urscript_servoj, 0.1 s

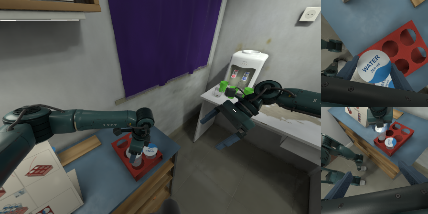R joints 97 58 -101 101 -46 65 -72, 430 -156 1052, -16 68 -72, 98 22 0, 110. L joints 79 28 -96 100 -107 97 163, 431 143 905, -1 30 -95, 100 1 -1, 72. Torso joints 441. Base. Camera 117 5 1385, 81 5 -59, 7 -100 0
servoj([1.6851, 1.0193, -1.7653, 1.7652, -0.8001, 1.1420, -1.2559]) # right
rq_move(0) # right
servoj([1.3703, 0.4917, -1.6797, 1.7372, -1.8634, 1.6924, 2.8507]) # left
rq_move(87) # left
set_torso([0.441])
set_base([0.000, 0.000, 0.0000])

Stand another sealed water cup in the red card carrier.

servoj([1.6851, 1.0195, -1.7652, 1.7661, -0.8003, 1.1411, -1.2553]) # right
servoj([1.3683, 0.4778, -1.6761, 1.7343, -1.8611, 1.6955, 2.8605]) # left
rq_move(96) # left
set_base([0.000, 0.000, 0.0001])
